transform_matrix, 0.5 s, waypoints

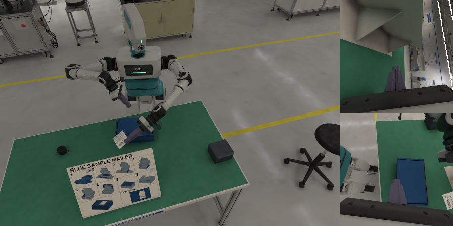R 444 -56 188, 1 42 -91, 100 -3 0, 0. L 728 -40 172, 53 -76 -37, 22 -30 93, 0. Base. Camera 1476 201 1182, -69 1 -72, 3 100 -1
right matrix: 0.030 0.999 0.015 0.444 0.905 -0.034 0.424 -0.056 0.425 0.001 -0.905 0.188; gripper: 0.000
left matrix: 0.818 0.215 0.533 0.728 0.575 -0.302 -0.761 -0.040 -0.003 0.929 -0.370 0.172; gripper: 0.000
base: 0.000 0.000 0.000

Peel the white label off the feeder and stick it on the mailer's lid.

right matrix: 0.030 0.999 0.015 0.444 0.905 -0.034 0.424 -0.056 0.424 0.001 -0.905 0.188; gripper: 0.001
left matrix: 0.943 0.110 0.314 0.655 0.333 -0.270 -0.904 -0.022 -0.015 0.957 -0.291 0.172
